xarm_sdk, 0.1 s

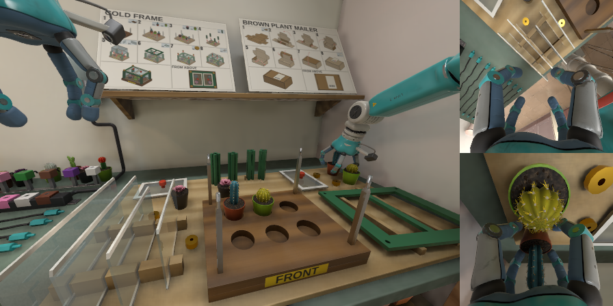R 617 -544 888, 32 0 -95, 68 69 23, 61, tips 0 -37 123, 38 0 123, 0 37 123, -37 0 123. L 392 140 1104, 0 0 -100, 0 -100 0, 63, tips 0 39 123, 38 0 123, 0 -38 123, -38 0 123. Base. Camera 167 -21 1110, 93 -22 -29, -23 -97 0
right.set_servo_cartesian([616.6, -543.6, 888.1, 166.3, 12.9, 132.4])
right.set_gripper_position(412)
right.move_thumb(0.0, -37.2, 122.8)
right.move_index(37.5, 0.0, 123.4)
right.move_middle(0.0, 37.2, 122.9)
right.move_ring(-37.3, 0.0, 123.3)
left.set_servo_cartesian([392.4, 139.9, 1103.7, -180.0, 0.1, 0.0])
left.set_gripper_position(425)
left.move_thumb(0.0, 38.6, 123.0)
left.move_index(37.8, 0.0, 123.3)
left.move_middle(0.0, -37.8, 123.3)
left.move_ring(-37.8, 0.0, 123.3)
base.move(0.0, 0.0, 0.0)

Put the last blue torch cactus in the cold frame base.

right.set_servo_cartesian([616.8, -543.6, 888.5, 166.3, 12.9, 132.3])
right.set_gripper_position(361)
right.move_thumb(0.0, -33.2, 122.8)
right.move_index(32.5, 0.0, 123.4)
right.move_middle(0.0, 32.7, 122.9)
right.move_ring(-32.8, 0.0, 123.3)
left.set_servo_cartesian([392.5, 139.9, 1103.5, -180.0, 0.2, 0.0])
left.set_gripper_position(428)
left.move_thumb(0.0, 38.4, 123.0)
left.move_index(38.2, 0.0, 123.3)
left.move_middle(0.0, -38.2, 123.3)
left.move_ring(-38.2, 0.0, 123.3)
